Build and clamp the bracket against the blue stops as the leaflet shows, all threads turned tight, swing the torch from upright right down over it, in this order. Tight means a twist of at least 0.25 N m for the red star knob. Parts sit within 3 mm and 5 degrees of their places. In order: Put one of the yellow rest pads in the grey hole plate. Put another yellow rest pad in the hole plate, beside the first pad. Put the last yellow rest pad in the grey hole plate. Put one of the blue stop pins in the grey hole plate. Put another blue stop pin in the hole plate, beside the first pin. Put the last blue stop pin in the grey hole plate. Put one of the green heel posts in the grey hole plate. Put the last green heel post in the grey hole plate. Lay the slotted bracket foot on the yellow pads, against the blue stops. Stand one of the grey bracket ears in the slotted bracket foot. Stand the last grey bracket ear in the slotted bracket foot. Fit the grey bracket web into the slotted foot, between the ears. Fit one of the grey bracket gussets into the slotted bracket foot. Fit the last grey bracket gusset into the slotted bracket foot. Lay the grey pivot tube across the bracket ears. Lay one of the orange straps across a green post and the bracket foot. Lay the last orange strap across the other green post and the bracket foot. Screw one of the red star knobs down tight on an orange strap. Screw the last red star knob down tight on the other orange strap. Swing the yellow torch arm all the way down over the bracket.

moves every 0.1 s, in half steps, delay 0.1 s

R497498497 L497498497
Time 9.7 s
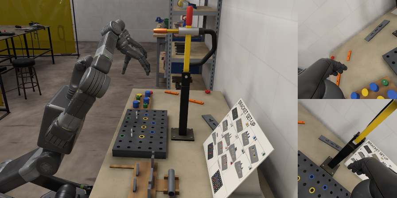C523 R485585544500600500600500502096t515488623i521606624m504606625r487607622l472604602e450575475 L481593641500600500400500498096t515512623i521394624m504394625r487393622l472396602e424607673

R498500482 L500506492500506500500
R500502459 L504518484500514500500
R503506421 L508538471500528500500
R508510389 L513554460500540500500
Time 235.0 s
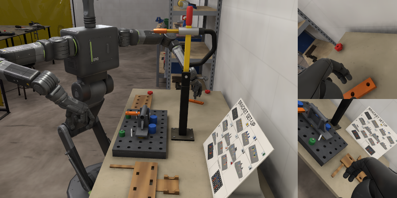C523 R432621476500600500599500517042t515518624i524575625m506575625r490540566l478539559e339561499 L585662656501600501445502417036t515479624i524428626m506428625r490460566l478461560e534568686

L503534497500502500500
L504546498
L503542500t500497500i500504500m500502500
L500528500t500495500i500506500m500505500
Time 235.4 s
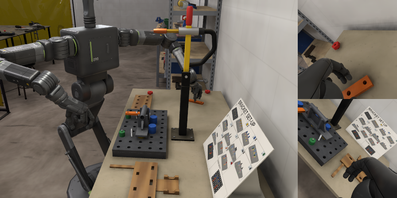C523 R432621476500600500599500516042t515518624i524575625m506575625r490540566l478539559e339561499 L586668656501600502444502417036t515479624i524428626m506428625r490460566l478461560e535571682

Lt500495500i500506500
Lt500495500i500506500m500505500
Lt500495500i500506500m500505500
Lt500495500i500501500m500505500
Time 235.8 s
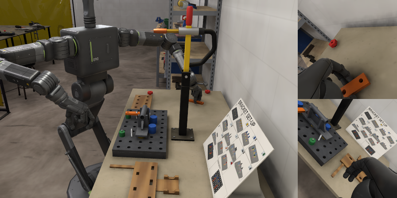C523 R432621476500600500599500517042t515518624i524575625m506575625r490540566l478539559e339561499 L586671656501600501444502417025t515474624i524434626m506433625r490460566l478461560e535572682

Lt500501500m500505500
Lt501495498i499505498m500501499
Lt501489497i499509498m500504498r500500498l501499498
Lt502481495i499511497m500506497r500500497
Lm500507497l501499497
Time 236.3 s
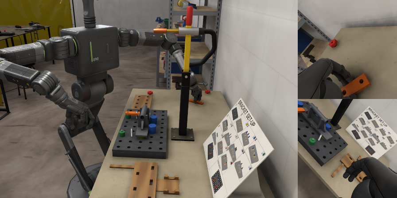C523 R432621476500600500599500517042t515518624i524575625m506575625r490540566l478539559e339561499 L586671656501600501444502417022t515473624i524436626m506435625r490460565l479461559e535572682

L500498500r500500497
L500494500i498510497m499507497r500500497l500500498
L497476497500502500500l500500498
L490456488500508500500r500500497l500500498
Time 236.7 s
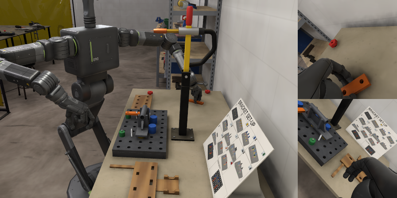C523 R432621476500600500599500517042t515518624i524575625m506575625r490540566l478539559e339561499 L585670655501600502444502417021t515472624i524436626m506436625r490460561l479460556e535571682

L465448459500524500500e494474521
L436450428500542500500r500499497l500499498e495474517
L415456406500556500500e497482509
L409458401500560500500e499490504
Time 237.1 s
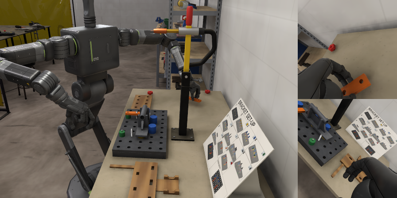C523 R432621476500600500599500517042t515518624i524575625m506575625r490540566l478539559e339561499 L578662647501600501430502429021t515472624i524436626m506436625r490460559l479460553e534568685

L408458397500562500500r500499498l500499498e504490493
L409458398500562500500e508490483
L409458395500562500500e512494473
L408458397500562503500r499499499e515492464
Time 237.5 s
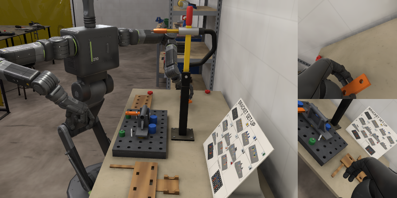C523 R432621476500600500599500517042t515518624i524575625m506575625r490540566l478539559e339561499 L559653624502600501406503467021t515472624i524436626m506436625r490459557l478458551e535565683

L409460398500560503500e517494456
L409458398499562501500e518488449
L408458397500562500500e521488440
L409458398500562500500e519488433
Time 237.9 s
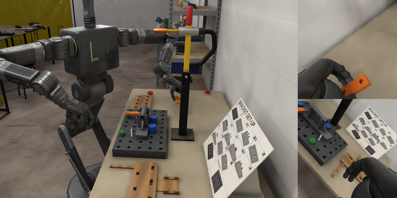C523 R432622476500600500599500517042t515518624i524575625m506575625r490540566l478539559e339561499 L544647607502600500400502502021t515472624i524436626m506436625r490458556l478458551e538564677

L408458397499562501500e516488425
L411460399499560501500e513484419
L409458398499562501500e510478413
L409458398500562500500e507472408
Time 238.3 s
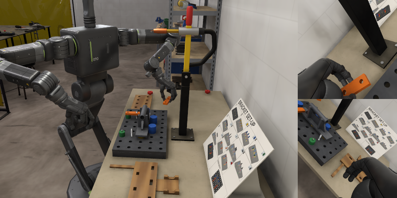C523 R432622476500600500599500517042t515518624i524575625m506575625r490540566l478539559e339561499 L527639587502600500409502540021t515472624i524436626m506436625r490458556l478458551e541562663

L408458399500562500500e502472405
Re499498499 L409456398499562501500e495470407
L409458398499562501500e490470411
L409456398499562501500e485468411
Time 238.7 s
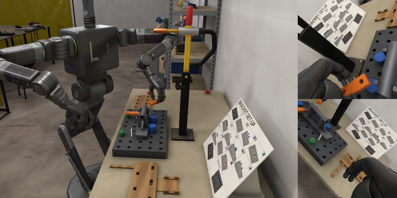C523 R432622476500600500599500517042t515518624i524575625m506575625r490540566l478539559e339561499 L508631565502600499436502577021t515472624i524436626m506436625r490458556l478458551e542555640

L411458402499560501500e478466413
L411458399499562501500e472464413
L411468399499562501500e465474409
L411480402499560501500e461484408
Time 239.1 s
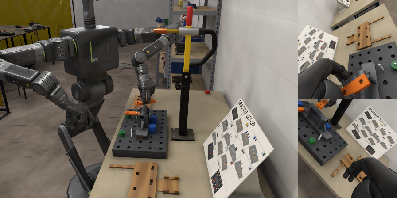C523 R432622476500600500599500517042t515518624i524575625m506575625r490540566l478539559e339562499 L493625548501600499467501594021t515472624i524436626m506436625r490458556l478458551e538551627

L423506413499552501500e464498419
L437530430499544501500
L456552450499532501500
L471562467499522501500
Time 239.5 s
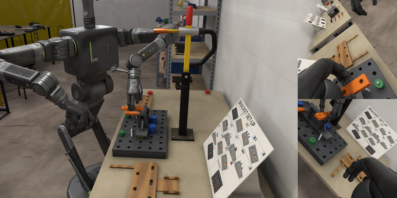C523 R432622476500600500599500516042t515518624i524575625m506575625r490540566l478539559e339562499 L479627531500600499499501600021t515472624i524436626m506436625r490458556l478458551e532549611

L482574481499512501500
L490576490500506500500e490558479
L494570497499504499500e491554486
L499556501e491540489
